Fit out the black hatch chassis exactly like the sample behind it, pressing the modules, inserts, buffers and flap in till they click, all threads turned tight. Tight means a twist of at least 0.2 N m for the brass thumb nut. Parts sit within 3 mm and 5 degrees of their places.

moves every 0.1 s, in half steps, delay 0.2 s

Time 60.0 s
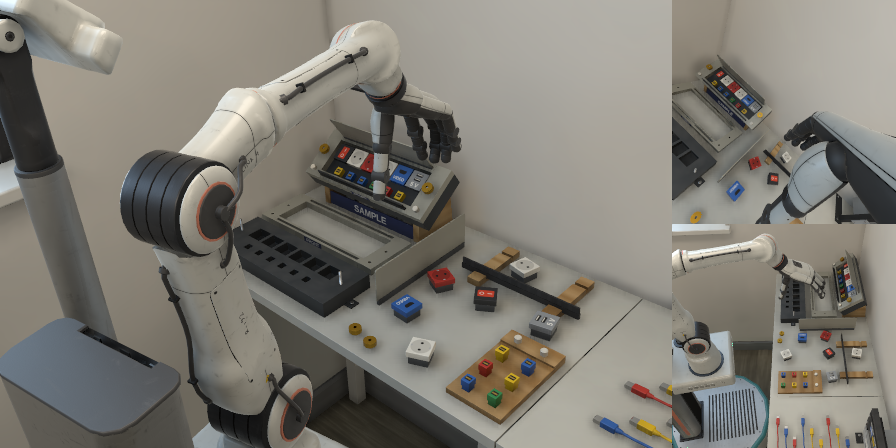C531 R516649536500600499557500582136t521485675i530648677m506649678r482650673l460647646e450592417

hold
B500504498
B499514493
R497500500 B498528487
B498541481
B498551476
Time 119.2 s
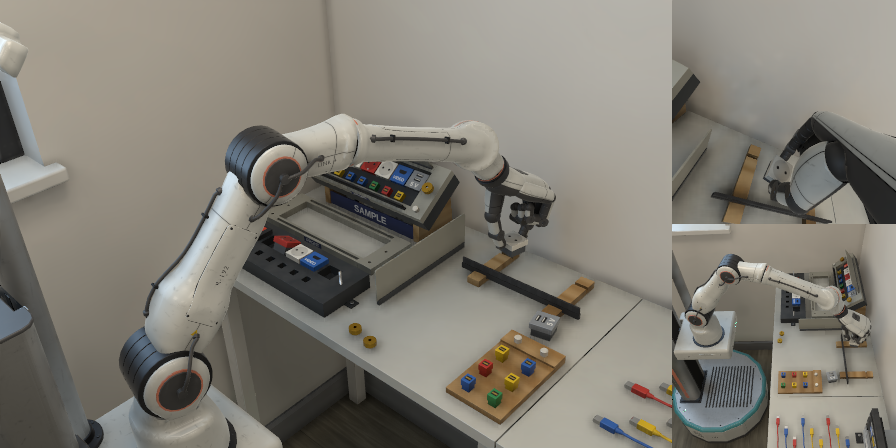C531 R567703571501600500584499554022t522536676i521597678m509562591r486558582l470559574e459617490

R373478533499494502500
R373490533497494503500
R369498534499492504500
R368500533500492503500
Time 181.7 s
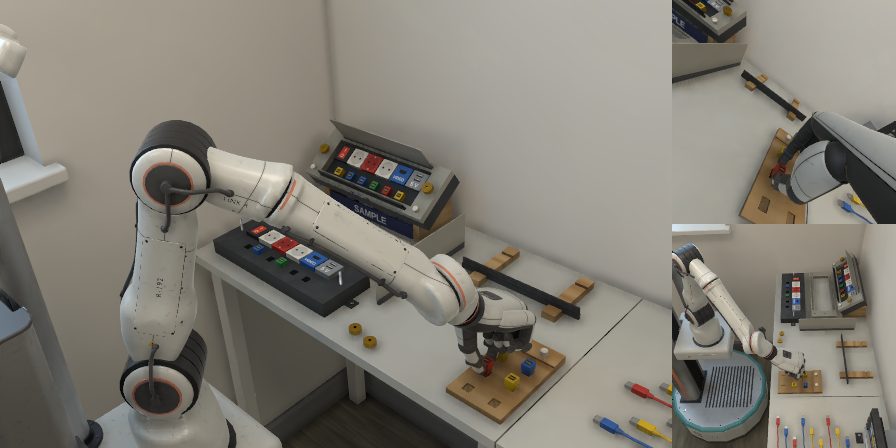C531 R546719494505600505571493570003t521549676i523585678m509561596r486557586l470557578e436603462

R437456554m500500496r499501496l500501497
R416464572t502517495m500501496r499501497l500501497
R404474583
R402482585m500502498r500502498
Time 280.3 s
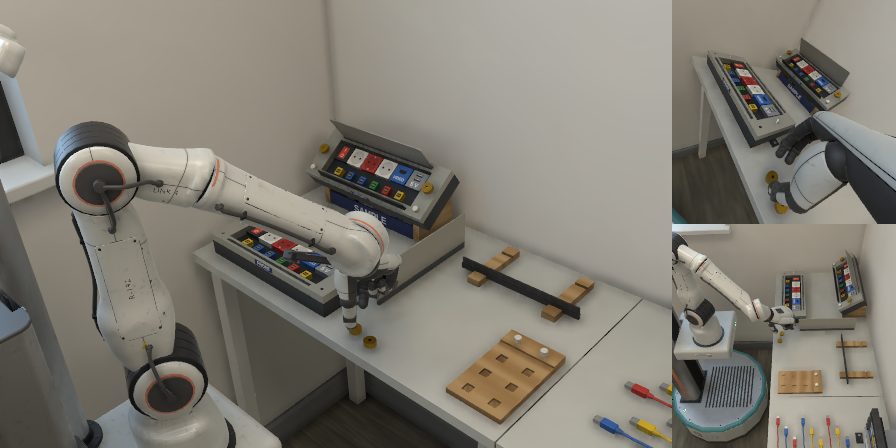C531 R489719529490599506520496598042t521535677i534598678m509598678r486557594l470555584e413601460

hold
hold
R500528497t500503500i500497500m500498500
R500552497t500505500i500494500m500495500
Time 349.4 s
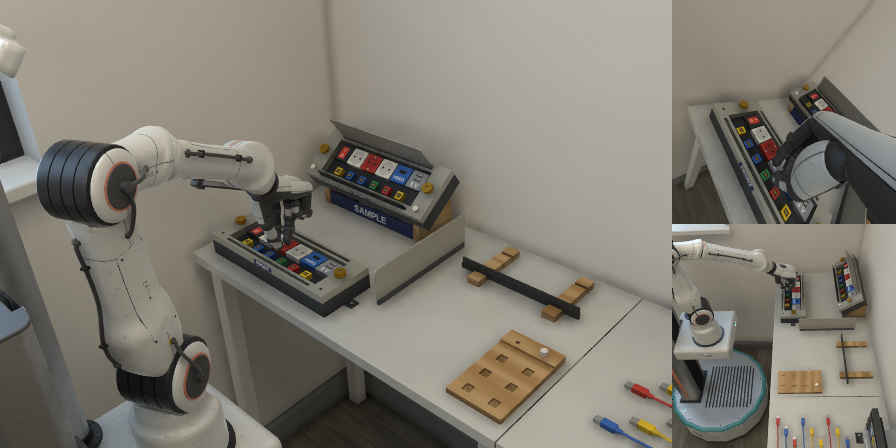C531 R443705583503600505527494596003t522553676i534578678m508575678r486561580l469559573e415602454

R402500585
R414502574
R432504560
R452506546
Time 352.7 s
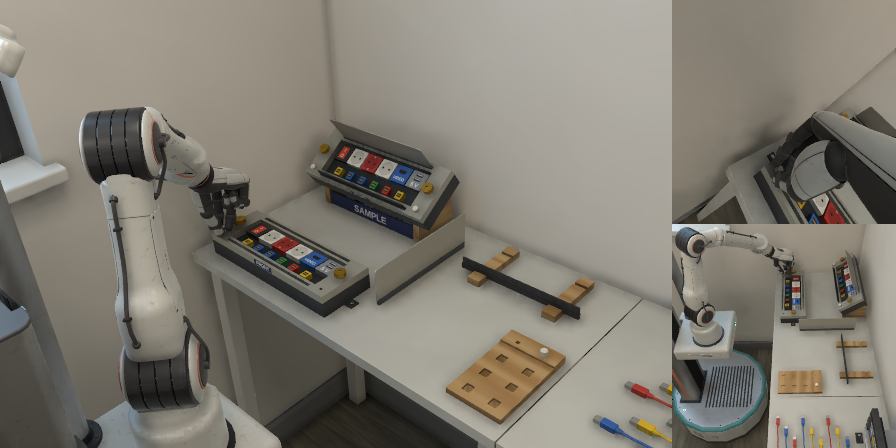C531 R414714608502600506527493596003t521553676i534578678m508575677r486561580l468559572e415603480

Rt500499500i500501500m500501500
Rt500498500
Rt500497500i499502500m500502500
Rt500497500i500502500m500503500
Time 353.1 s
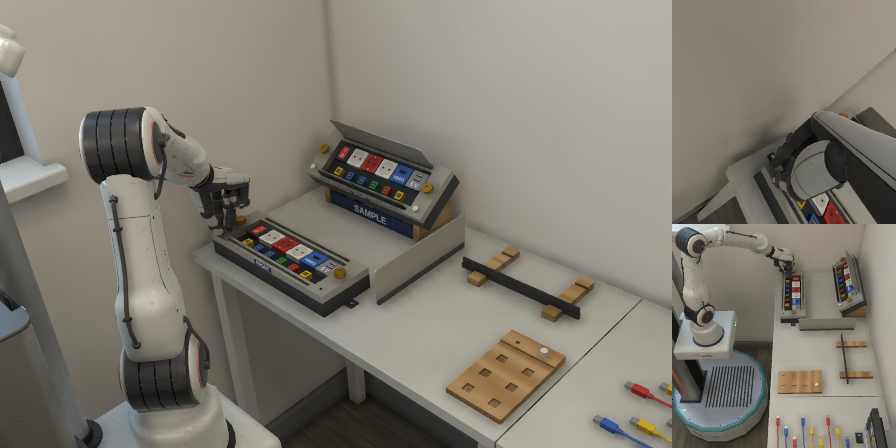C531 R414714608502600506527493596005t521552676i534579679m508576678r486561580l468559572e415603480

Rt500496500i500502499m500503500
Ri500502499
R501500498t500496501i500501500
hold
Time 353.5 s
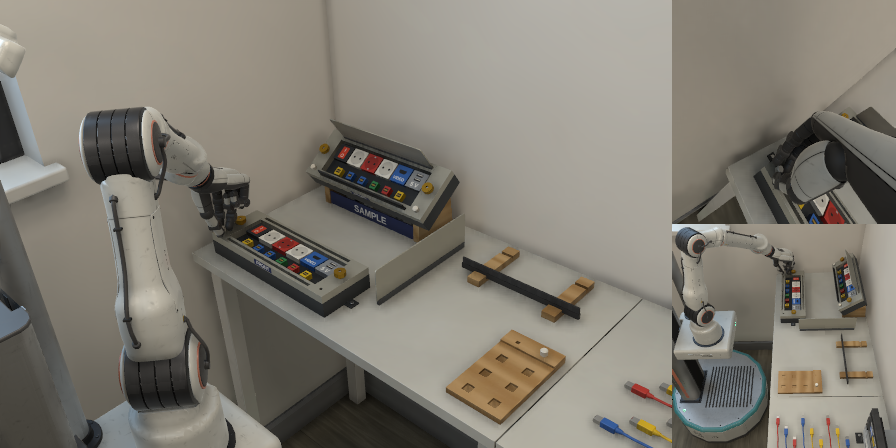C531 R414714608503600506527493596010t521550676i534582678m508579678r486561580l468559572e415603480

R501498498
R501494498
R501488498t500498500
R501484498499500502500t500501500i500501500m500503500r500499502l500499502
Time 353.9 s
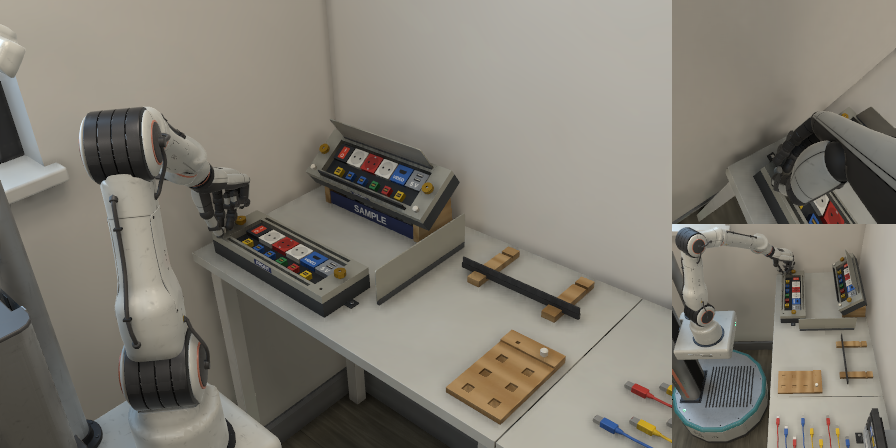C531 R414714608503600506527493596012t521547677i534582678m508580678r486561580l468559572e415603480

R501484498496500502500t500503500r500500505l502496504
Rm500503500r500499506l501499506
Rr500499504l501499504
Rr500496506l500501505
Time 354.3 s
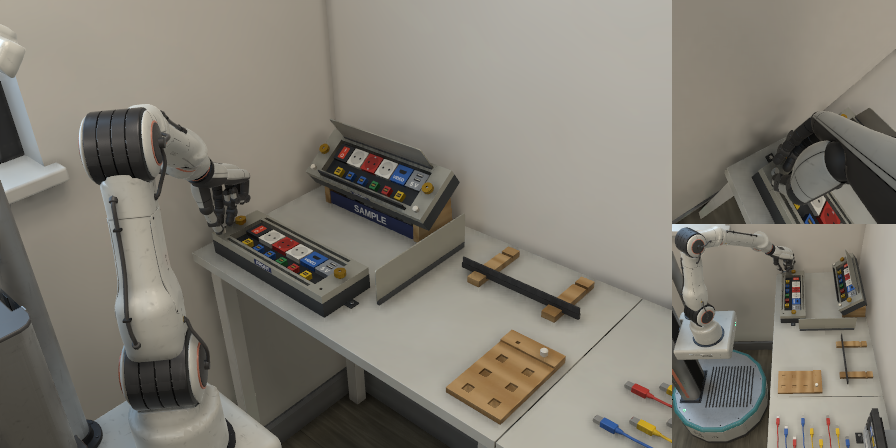C531 R414711608502600504527495596012t521549677i534583678m508583678r486561584l469556576e416603479

Rr500497505l500500504
Rt500503500i500496500m501498500r500498507l501499506
Rt500505500i500494500m501496500
Ri500494500m500496500l501499502
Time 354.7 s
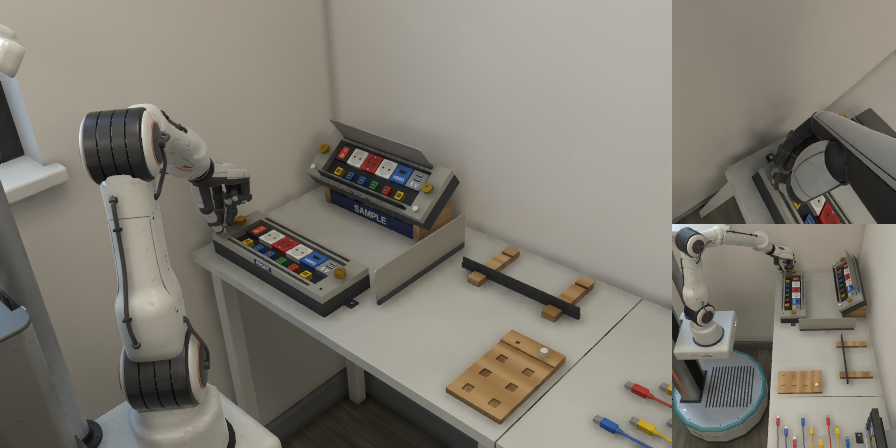C531 R414711608502600504527495596011t521550677i534582678m509583678r486557592l469556583e416603479

Rt500505500i500494499m500495500
Rt500504500m500495500
Rt500504500i500497500m500495500
R500500500t501505498i499497499m500498499r500500499
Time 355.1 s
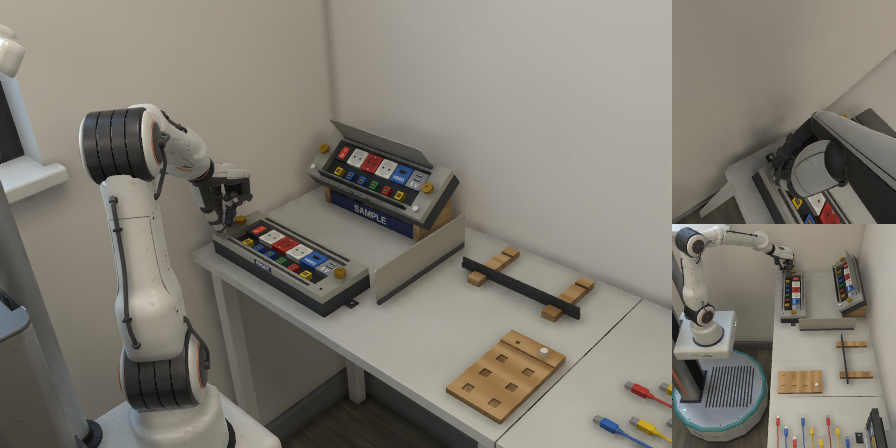C531 R414711608502600504527495596000t521557677i534574678m509576678r486557594l470555585e416603479

Rt502520492i497489496m499491495r500501497l500501497
R500500497t505537483i495482492m498483491r500500496l501500496
R500502497t504531487i496485494m498486493r500500496l502501496
R501506498t503522491i497489496m499492496r500500496l501501496
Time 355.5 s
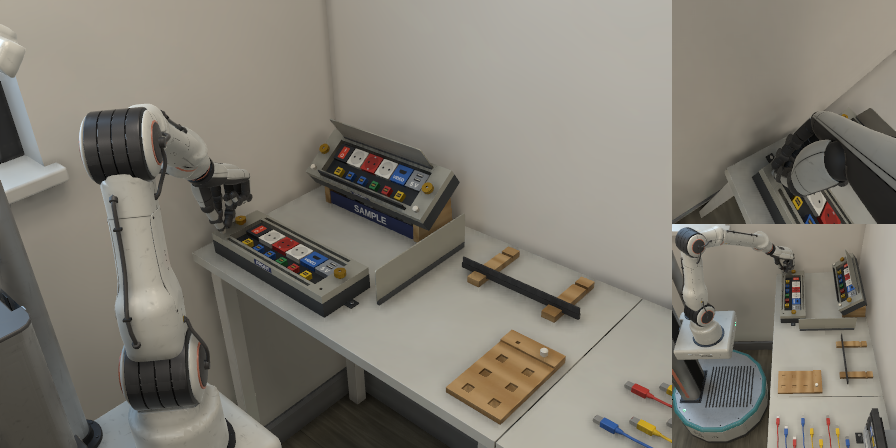C531 R414712608502600504527495596000t521562675i533572677m508572676r486557591l470556581e416603480

R501512498t502513494i499493497m501496497r500500496l501501496
R503522497t501505498i500497499m501499500r500501496l500500497
R501532496t502509496i499496498m500497499r499501496l500501497
R501542496t504527487i496487494m498488494r499501496l500501497
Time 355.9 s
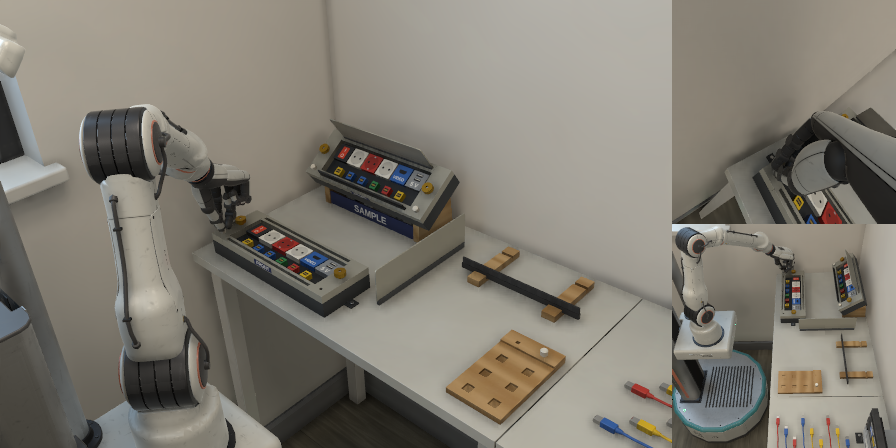C531 R414713608502600505527494596000t520562675i534572678m508574677r487557585l470557577e416603480

R503542497t507543475i494478489m498480488r499501496l500501497
Rm499480488r500501497l500501497
Ri496477489r500502498
Rt508542477i500475488l500501499
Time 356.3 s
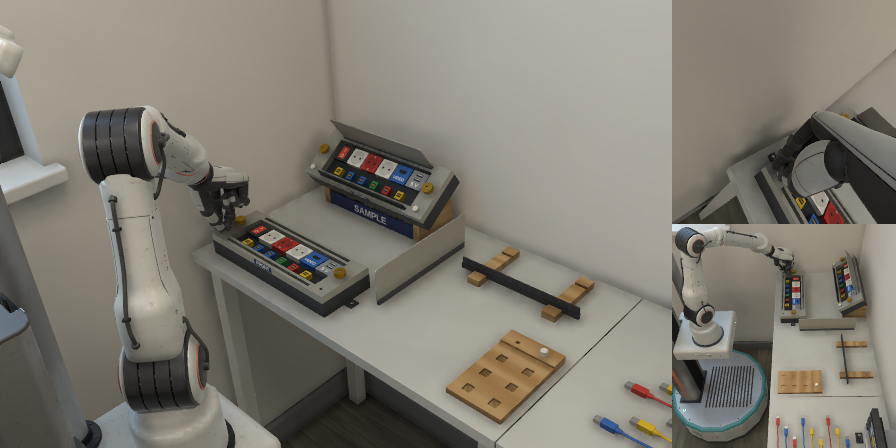C531 R414713608502600506527493596000t520563673i528574677m511573676r486558581l469558573e416603481

R498538496
R497520497t504528486i498486493m495487492r500500502l501499502
R497502497t501500499i502505499m497503498r500499505l501499505
R497492497t500480503i502517501m498517501r500498511l501497510
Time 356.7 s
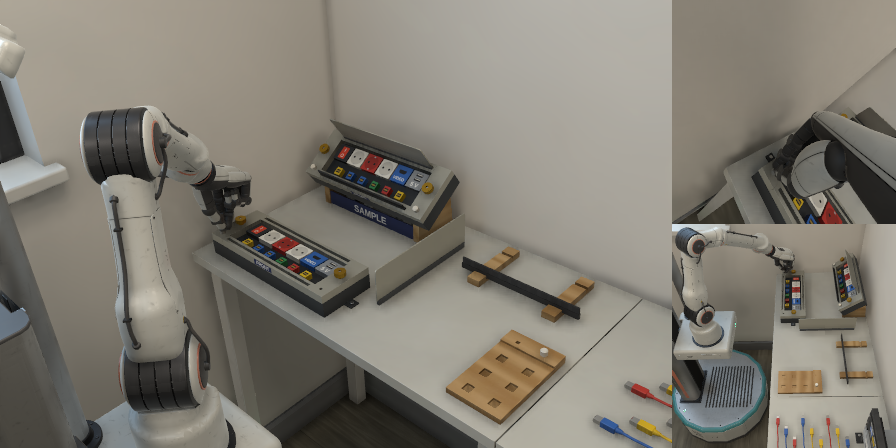C531 R414713608502600506527494596000t521564673i532573677m511574677r486559581l469559573e416603480

R498482499t500477504i500516501m500517502l500498505
R504470495i500513501r500499506l500499502
R512464489i500505500r500500503l500500502
R534464476l501499504
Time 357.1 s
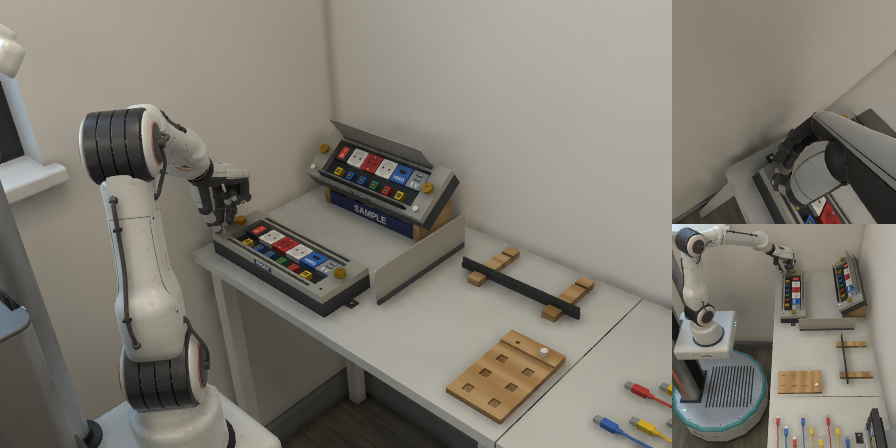C531 R414710608502600504527495596026t521543676i533590678m509591678r486557592l469556581e416603479

R555470461500502500500l501500502
R581474443t500499500l501500502
R600480431500502500500
R607486426500504500500
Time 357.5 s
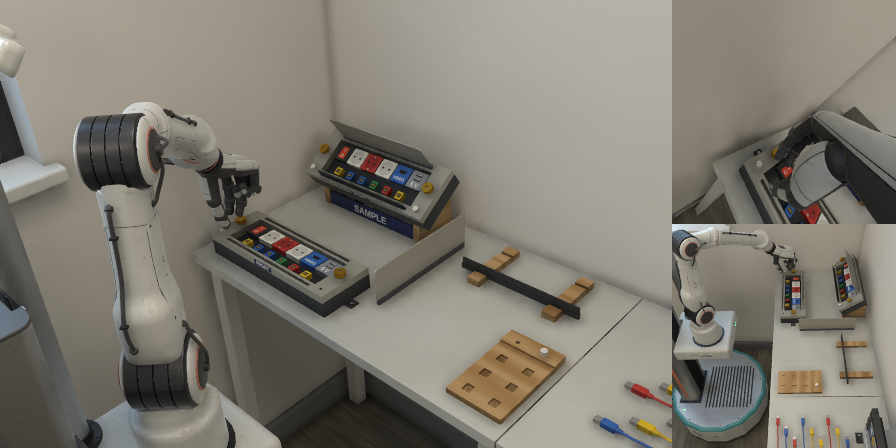C531 R426703600502600505527495596030t521541677i533592678m509592678r486557593l470556584e417601468

R607494426
R608498425498504499500
R608500425
R610500423497504497500
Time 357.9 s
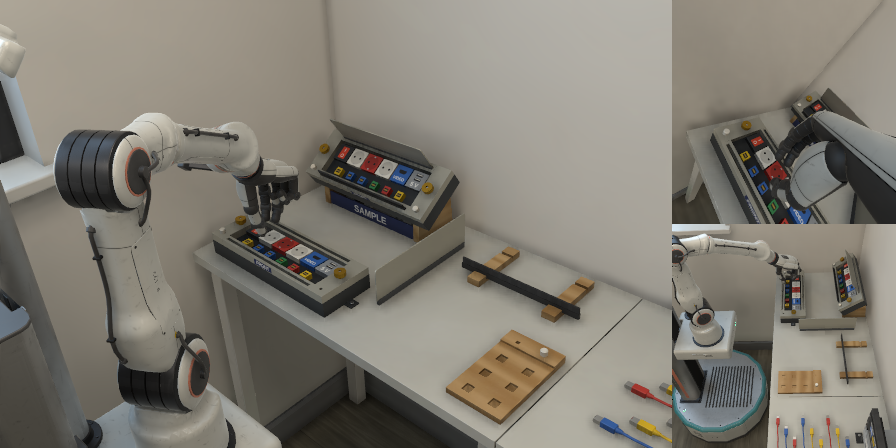C531 R449701585501600506530494595030t521541677i533592678m509592678r486557594l470556585e415601456

R611500424496504499500
R610500426497504500500
R608502425498504499500
R608502425497504497500
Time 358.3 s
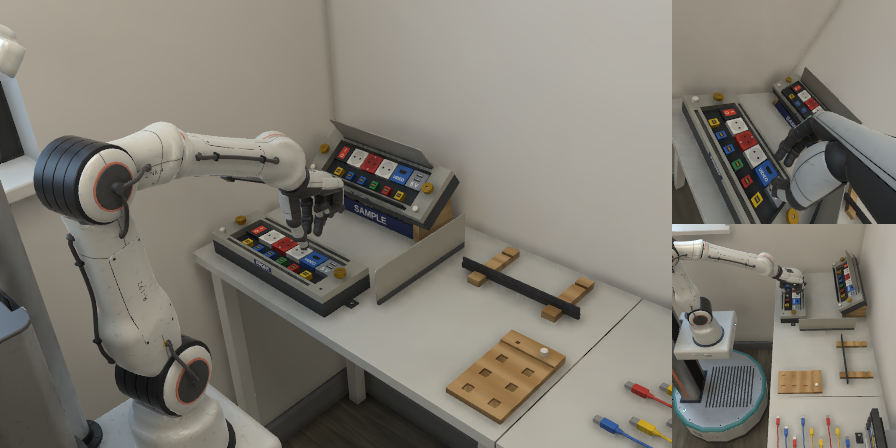C531 R472701569500600505532495595030t521541677i533592678m509592678r486557594l470556585e411602453

R610500426497504497500
R611500424497504497500
R608502425497506500500
R608502427
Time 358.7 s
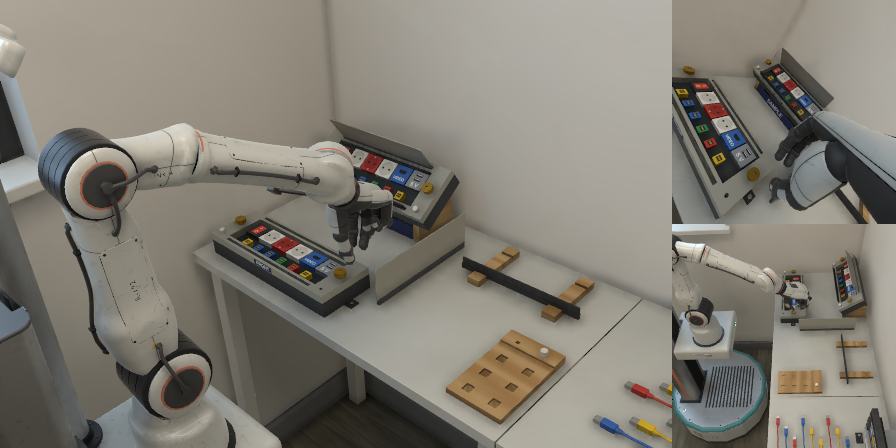C531 R496701552501600506534494594030t521541677i533592678m509592678r486557594l470556585e412601458

R608502427497504497500
R607500426497504497500
R607500426498504499500
R608502425498504499500
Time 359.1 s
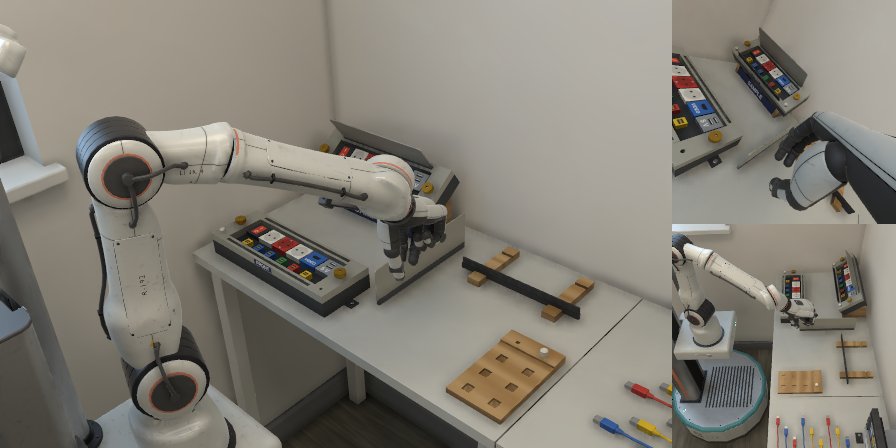C531 R520701537501600506537494593030t521541677i533592678m509592678r486557594l470556585e423601464

R607504426497504497500
R608506425497504497500
R607508426498504499500
R604514429498504499500
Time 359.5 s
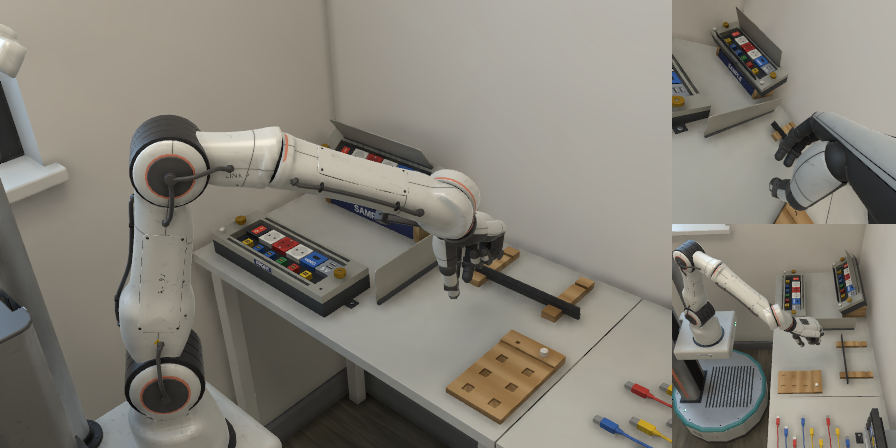C531 R544701520502600505539495592030t521541677i533592678m509592678r486557594l470556585e440604466

R603522431498504499500
R588528439498504499500
R569530451
R549528468
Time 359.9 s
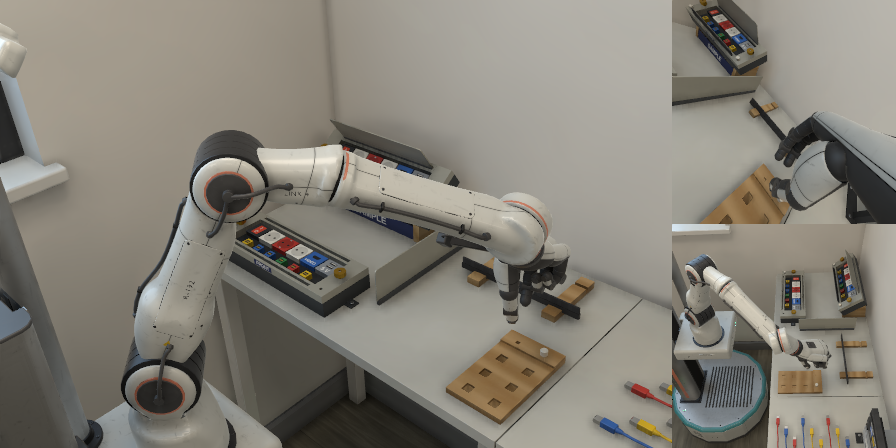C531 R566706506501600505541495591030t521541677i533592678m509592678r486557594l470556585e458612464

R530526481
R512522492500502497500
R501518498
R497508500
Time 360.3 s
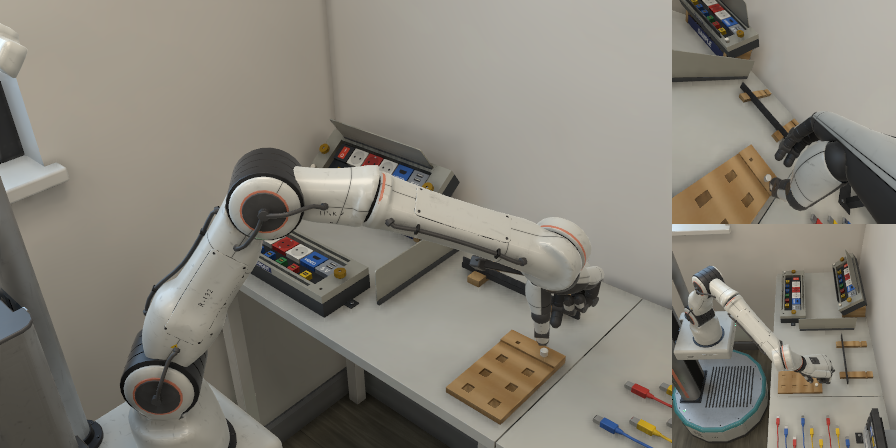C531 R574713500502600505542495590030t521541677i533592678m509592678r486557594l470556585e466616462

R497502500
hold
hold
hold
hold
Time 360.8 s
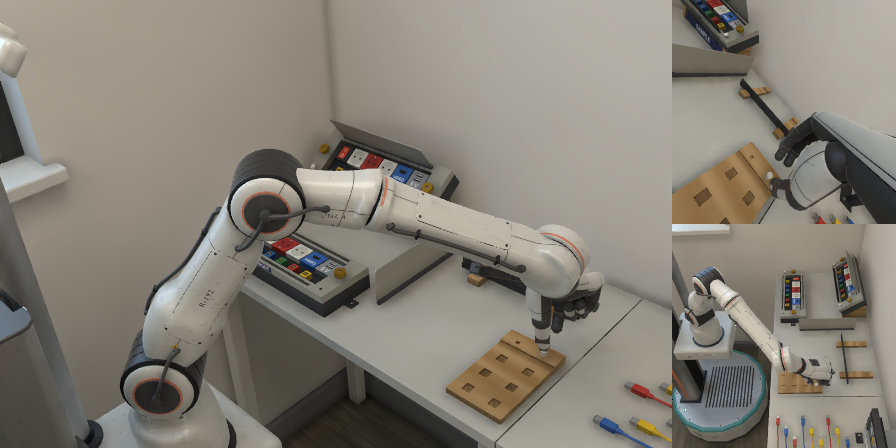C531 R574714501502600505542495590030t521541677i533592678m509592678r486557594l470556585e466616462

hold
R496498502
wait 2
R497496500
hold
R497502500t500503500i500498500m500497500
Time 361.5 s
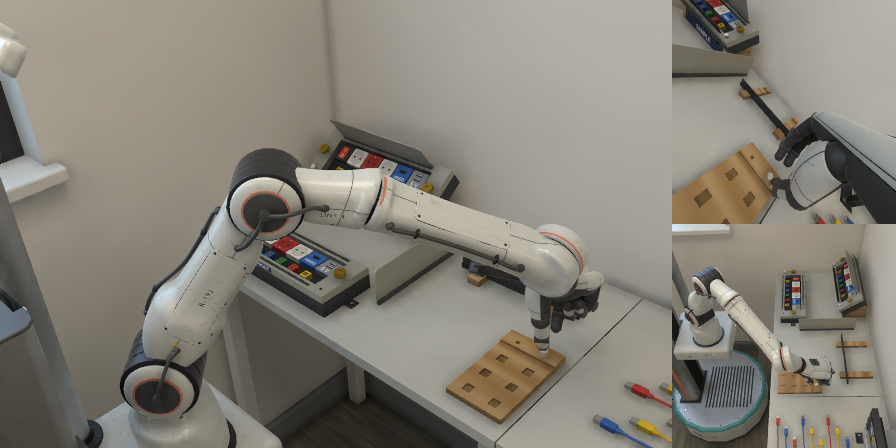C531 R574713501502600505542495590030t521541677i533592678m509592678r486557594l470556585e466616462

R497530500t500505500i500496500m500494500
R498554499i500496500
R498548499t500504500i500495500m500494500
R498526499t500504500i500495500m500494500
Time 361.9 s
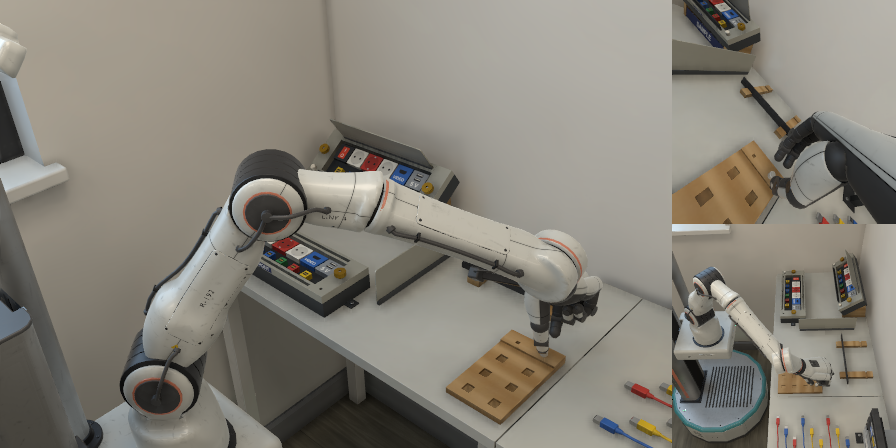C531 R574721501502600505542495590021t521545677i533588678m509586678r486557594l470556585e468618462

R498508499t500504500i500495500m500494500
Rt500504500i500495500m500494500
R497498500t500504500i500495500m500494500
Rt500504500i500495500m500494500
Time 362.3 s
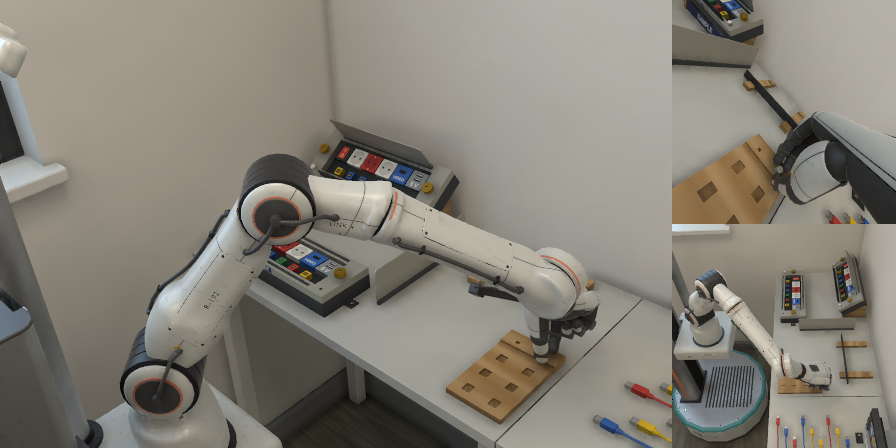C531 R574723501502600505542495590010t521550677i534582678m509579678r486557594l470556585e469618462

Rt499500500i500495500
Rt500503499i500499499m499498499l500500499
Rt501508498i499498499m499498498r500500497l500500497
Rt501509497r500500496l501500496
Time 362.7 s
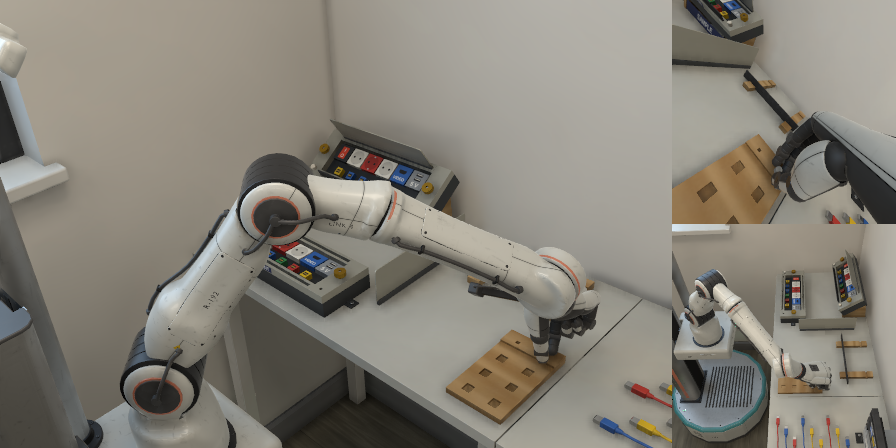C531 R574723501502600505542495590005t521551677i534579678m509575678r486557593l470556584e469618462

Rt501509498i499496499m500497499r500500496l501501496
Rt501507498i499494498r500500496l501501496
R497496500m500497499r500500496l501501497
R497480500r499501496l500501497
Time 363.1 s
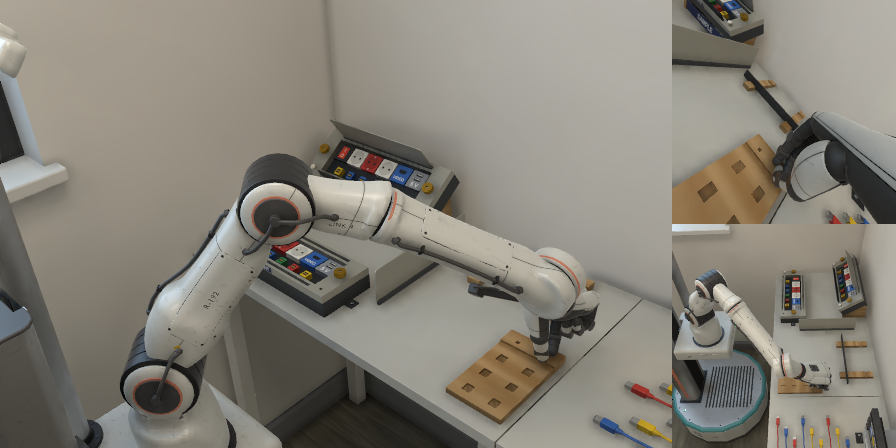C531 R574724501502600505542495590002t521553676i534580679m509574678r486557588l470557579e469618462

R492464503r499501496l500501497
R470454513
R441452525m500498499r500501496l500501497
R412454540
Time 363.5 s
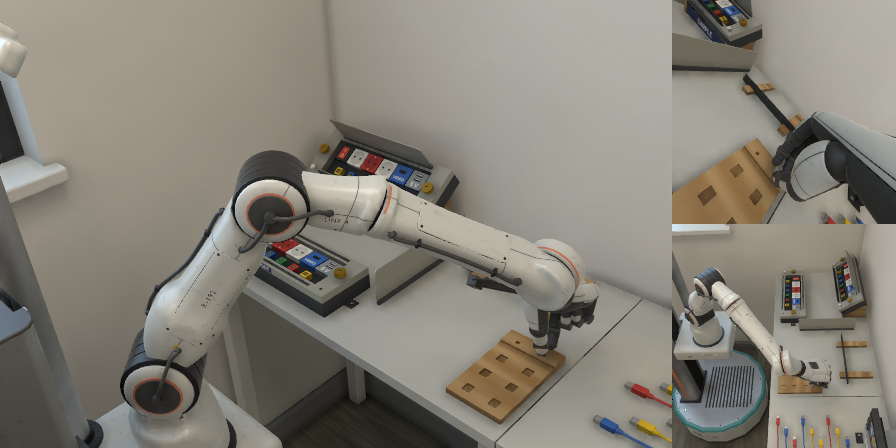C531 R571718502502600505543495590002t521553676i534579678m509574678r486558584l470558576e465616463

R393462550r500502497l500501497
R382472556
R378480558
R379488556r499502499
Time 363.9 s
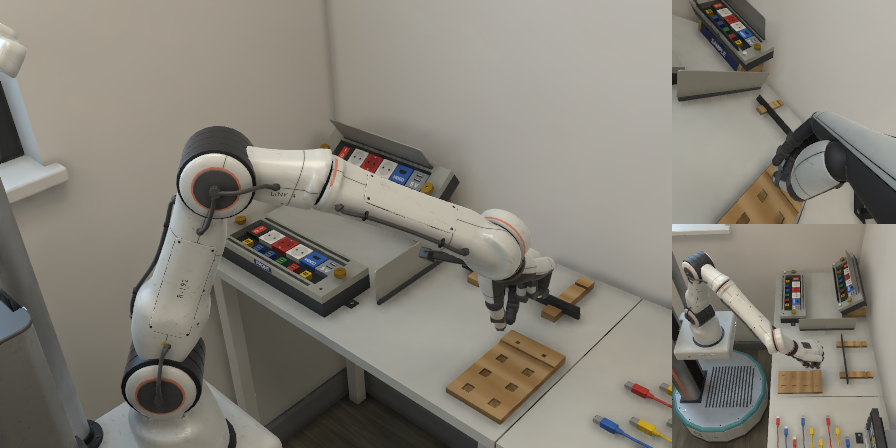C531 R550709512503600505543494590002t521553676i534579678m509574678r486559580l469559572e444606465

R380492555
R379494556
R379498556503498503500
R376500557
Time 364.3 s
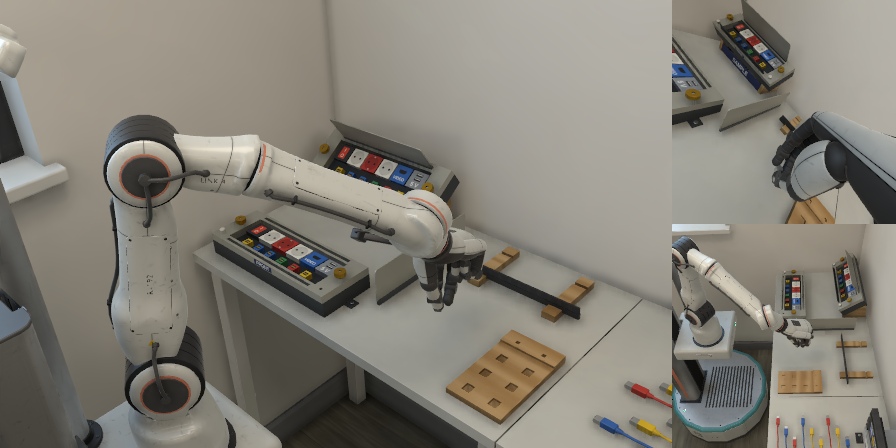C531 R520708526503600505543494590002t521553676i534579678m509574678r485561579l469559572e422601463

R380500555502500501500
R379498556
R382498556
R394500551
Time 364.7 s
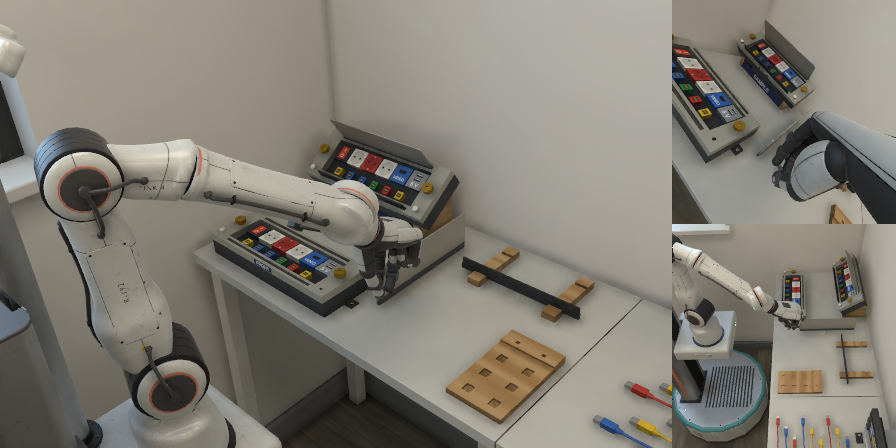C531 R497708537504600505543494590002t521553676i534579678m509574678r485561579l469559572e404602454

R411500542503498503500
R433498532
R453498523
R471500515
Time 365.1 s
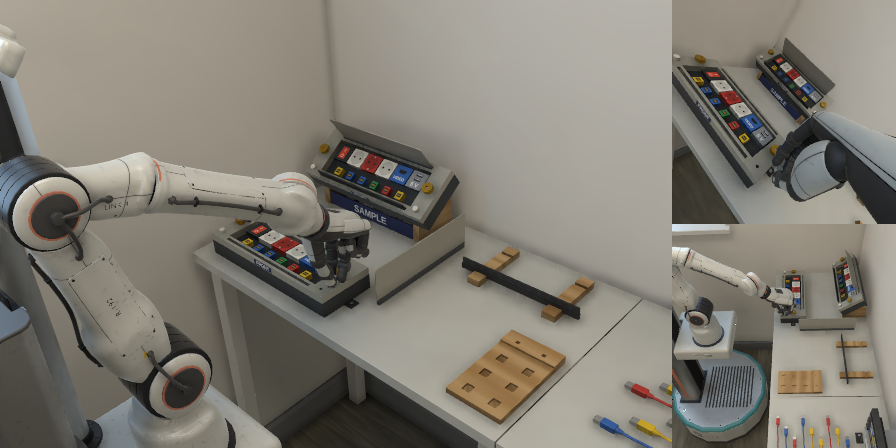C531 R477708546504600506542493590002t521553676i534579678m509574678r485561579l469559572e398605443

R482502508
R492502503
hold
hold
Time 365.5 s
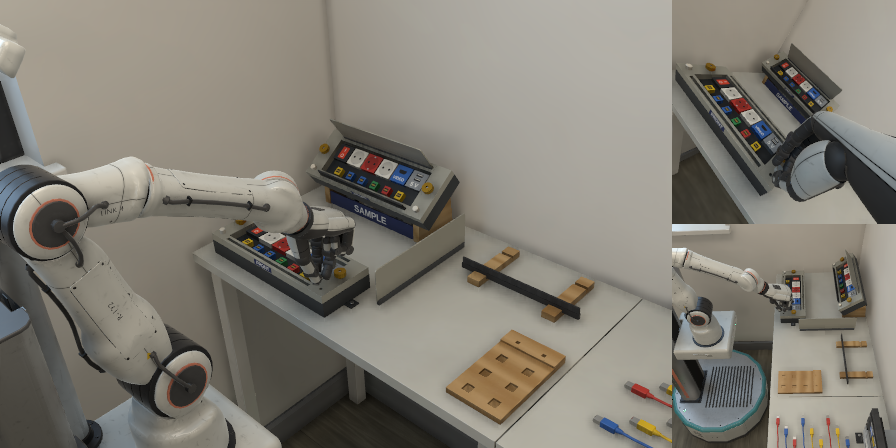C531 R472708548503600506542493590002t521553676i534579678m509574678r485561579l469559572e398606441

hold
hold
hold
R503500500i498493497m500499499
R504500498
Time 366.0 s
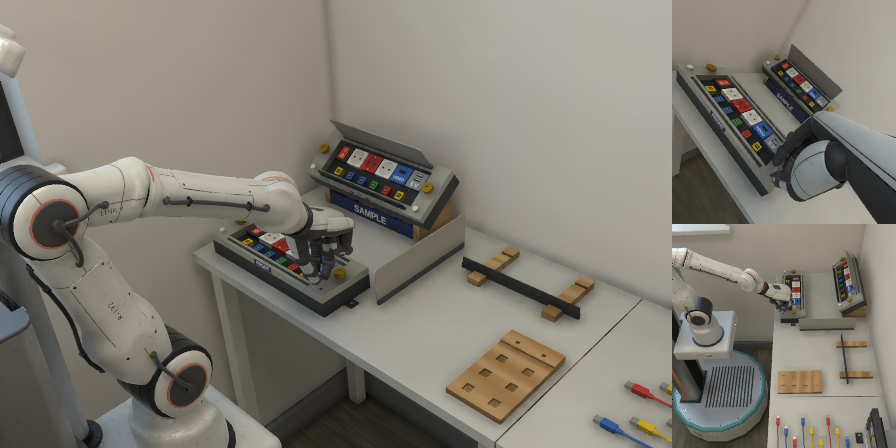C531 R472708548503600506542493590002t521553676i534579678m509574678r485561579l469559572e398606441

hold
Rt501504499i499496499r500500501l501500501
Rr500499502l501499502
R500502500r500499502l501499502
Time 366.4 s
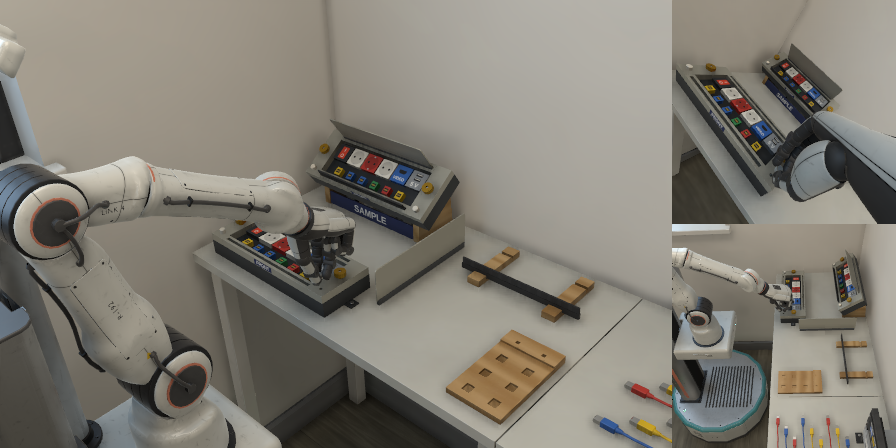C531 R472709548503600506542493590003t521553676i534579678m509574677r486561580l469559572e398606441

R500510500m500500501r500500502l501499502
R501520498
R501520498
R500514500
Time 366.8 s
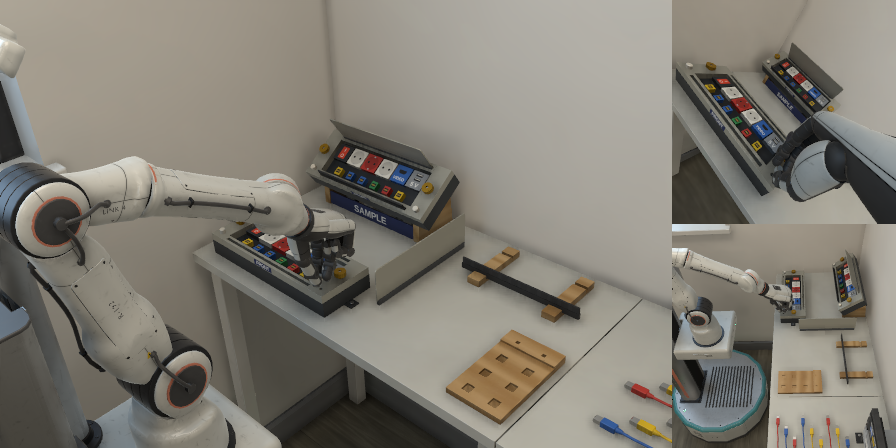C531 R472711548503600506542493590003t521553676i534579678m509574678r486560582l469558575e399605442

R500510500
R500508500
R501506498
R501504498
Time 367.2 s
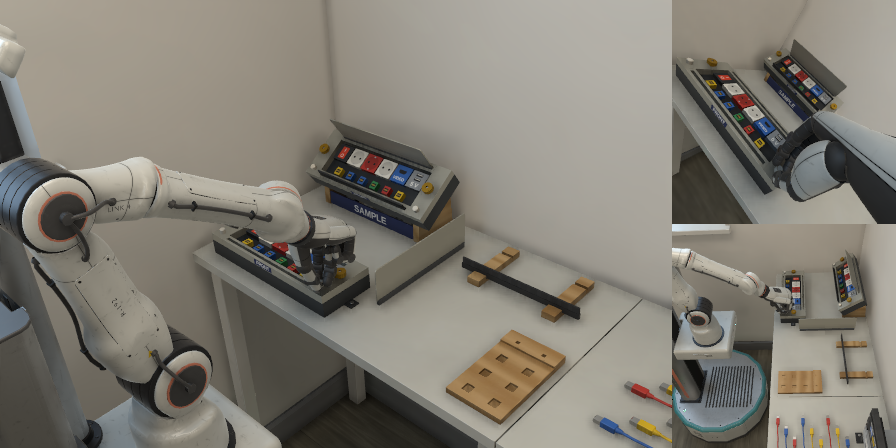C531 R472714548503600506542493590003t521553676i534579678m509574678r486560583l469558575e400605444

hold
R500502500
Rt501506498i499494498m500499499
Rt501507498m500498499r500500499l500500499
Rt501505498i499496498m500499499
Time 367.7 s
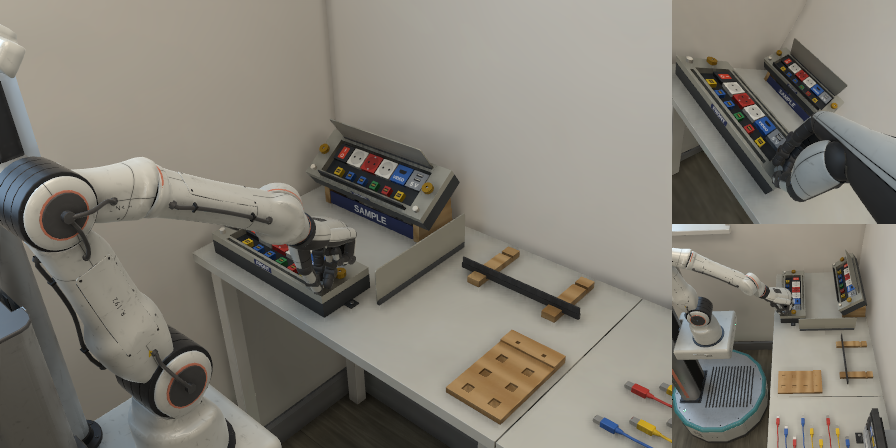C531 R472714548503600506542493590003t521553676i534579678m509574678r486560583l469558575e400604444

Rt500502500i499499500m500499500
Rt500499500i500501500m500501500r500500501l500500501
Rt500499500i500501500m500502500
Rt500497500i500502500m500503500
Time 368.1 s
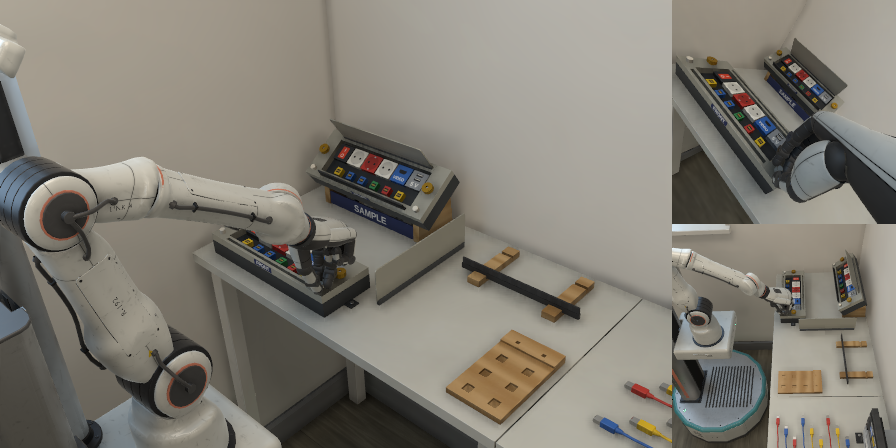C531 R473714548503600506542493590004t521552676i534580679m509574678r486560582l469558574e400604444

Rt500497500i500502500m500503500l501500500
Rt500495501i500503500m500504501
Rt500495501
Rt500495501i500501500
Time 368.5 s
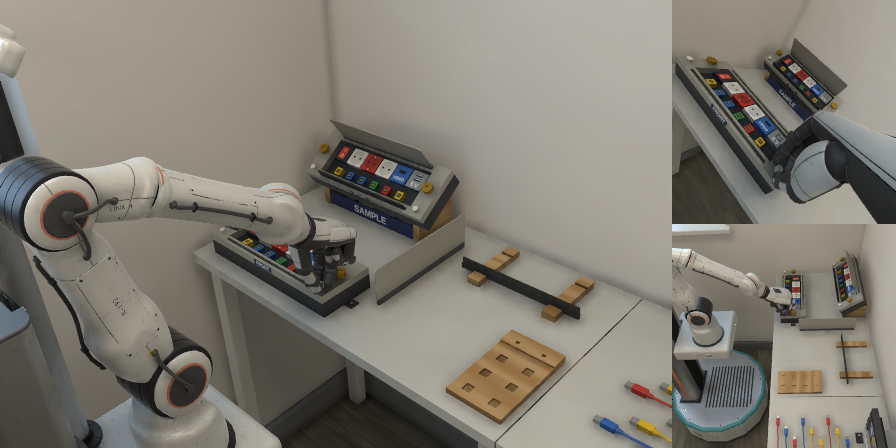C531 R473714548503600506542493590008t521551676i534583678m509577678r486560583l469558575e401604444

hold
R498498499t500496500
R500494497
R501488498t501500500m500502500r500499502l500499502
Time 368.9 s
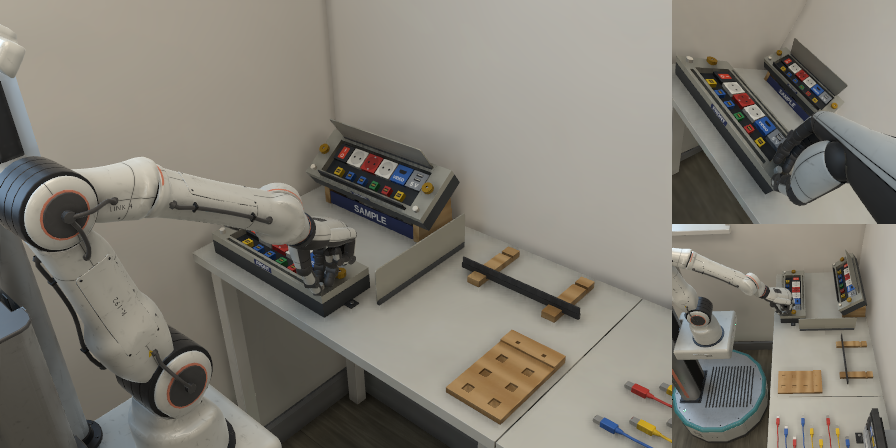C531 R472714548503600506542493590014t521546677i534584678m509579679r486560583l469558575e400605444

R500486503499500502500t500504500m500505499r500500504l501497504
R500488503496500502500i500499500m500504499r499501505l501498504
Rt500503500r499501505l501498504
Rr500500503l500500502
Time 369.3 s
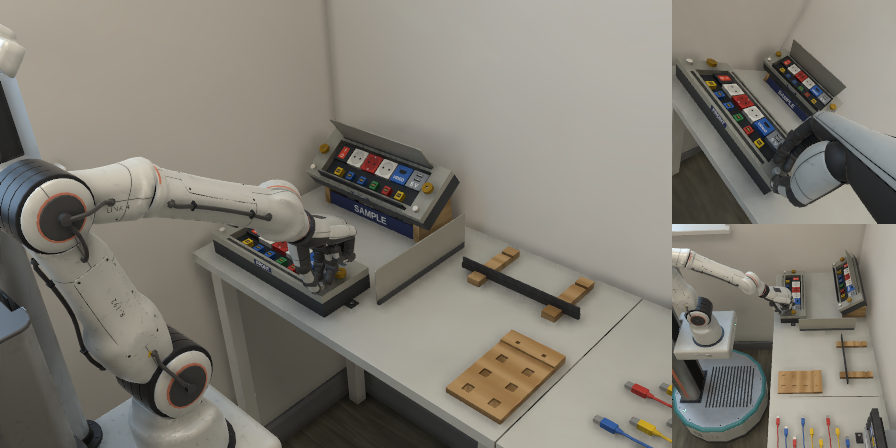C531 R472712548502600505542494590015t521547677i534584678m509583678r486560586l469556578e400605443

Rr500500502l500500502
Rr500499502l501500503
Rt500502500i500496500m500497500r500497504l501500504
R500500500t500505500i500494500m500495500
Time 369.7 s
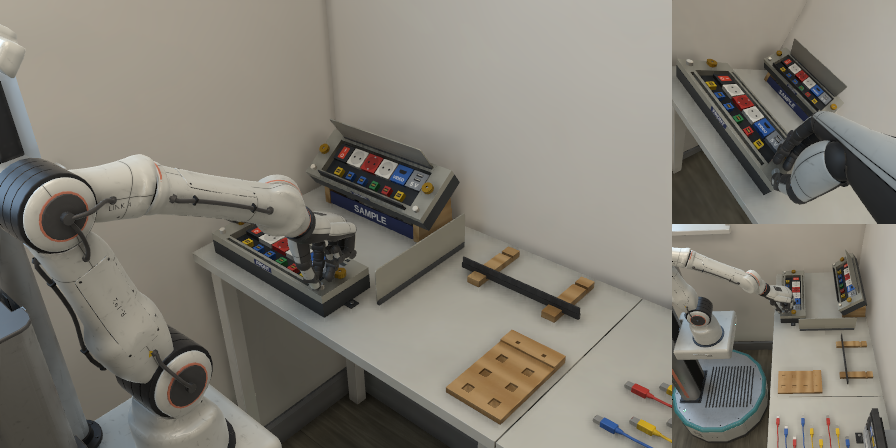C531 R472712548502600504542495591013t521549677i534583678m509584678r485560590l469555582e400605443

Ri500493499m500495500
Rt500504500i500493499m500495500
Rt500504500m500495500
Rt500504500m500495500
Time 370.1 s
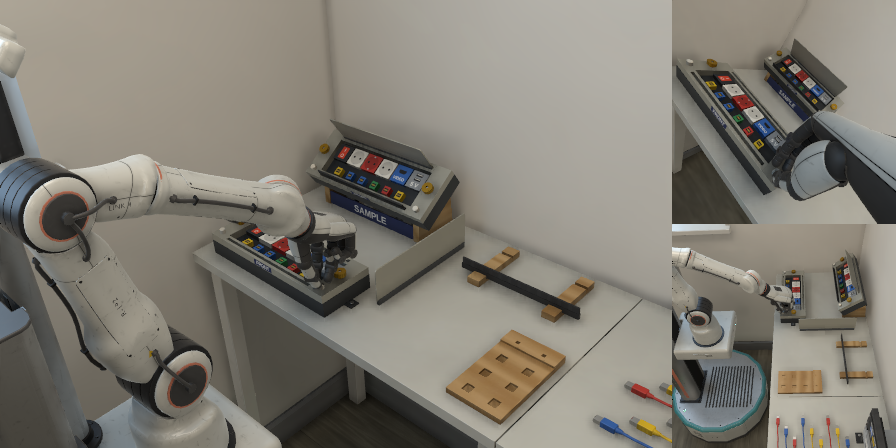C531 R472712548502600504542495591001t522554677i534575678m509578678r486557594l470555585e400605443

Rt500504500m500497500
R500502500t501511496i498495498m500495497r500500499l500500498
Rt503528488i496486495m499487493r500500496l501500496
R500504497t506543477i494478490m498479487r500500496
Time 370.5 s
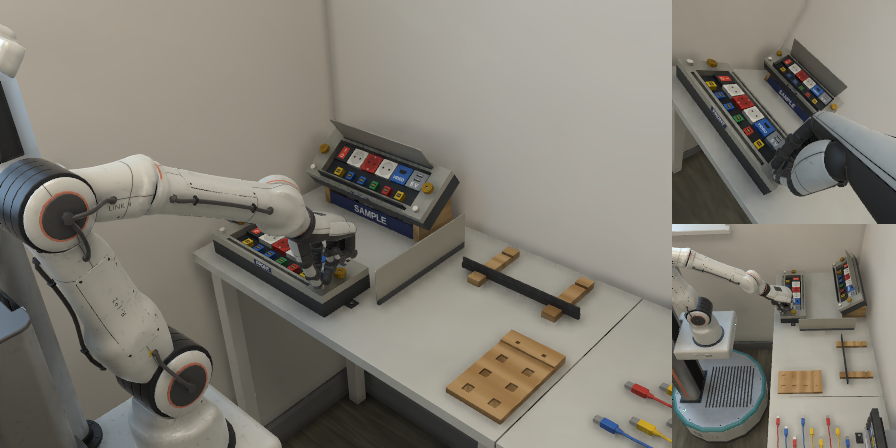C531 R472712548502600504542495591000t522559676i534573678m509573678r486557593l470555585e400605443

R500506497t505537481i495481491m498482490r500500496l501501496
R501514498t504530487i498484493m499486493r500500496l501501496
R501522498t505524490i500486494m501489495r500501496
R498532499t504529487i495486494m500487493r500501496l501501497
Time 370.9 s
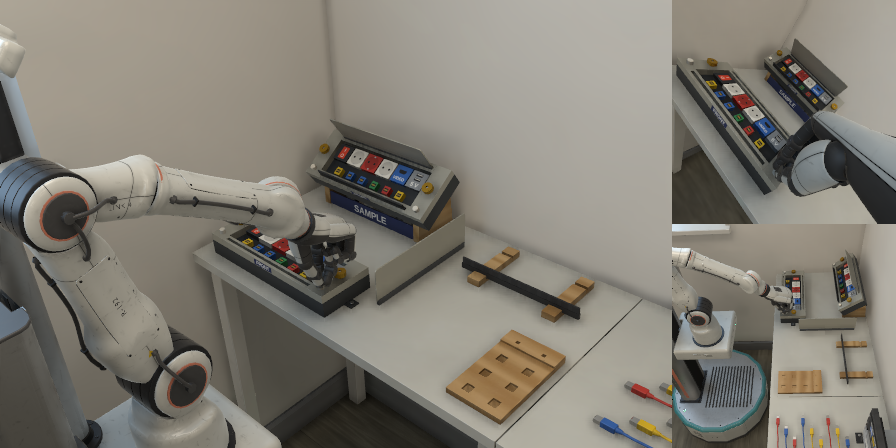C531 R472713548503600505542495591000t521562675i534571677m508571676r486557588l470556579e401604444

R497542500t504533484i495483492m497484491r500501496l500501497
R497544500t505539480i494480491m497482489r500501496l500501497
Rt506543477i494477489m496480488r500501496l500501497
Rt506545475i496475487m496478486r499501497
